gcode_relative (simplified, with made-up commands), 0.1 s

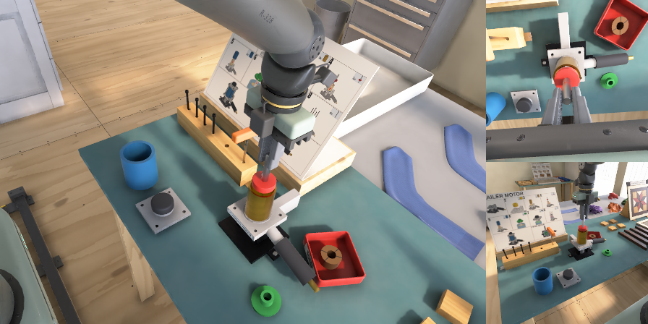R 536 -56 1052, -1 0 -100, 0 -100 0, 13. Camera 200 -342 1474, 49 51 -71, 78 -62 9

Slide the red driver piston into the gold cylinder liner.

G91 G1 X0.2 Y0.0 Z-3.6 A0.0 B0.0 C0.0 S0.0
